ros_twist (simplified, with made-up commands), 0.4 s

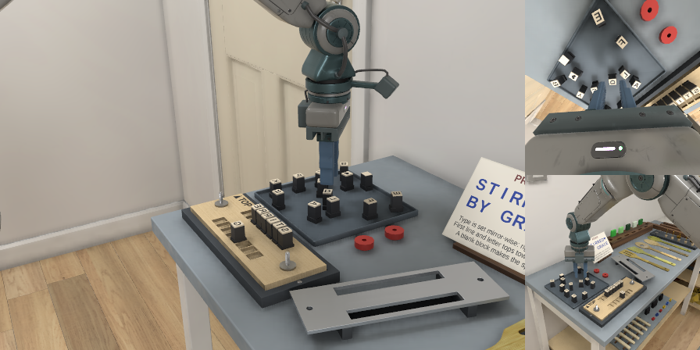R 663 68 66, 0 0 -100, -60 -80 0, 24. Base. Camera 283 -721 440, 30 87 -39, 94 -34 -5

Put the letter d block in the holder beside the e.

twist: {linear: {x: -0.015, y: 0.011, z: -0.018}, angular: {x: 0.00, y: 0.00, z: 0.00}}
gripper: {position: 0.024}
cmd_vel: {linear: {x: 0.000, y: 0.000}, angular: {z: 0.000}}
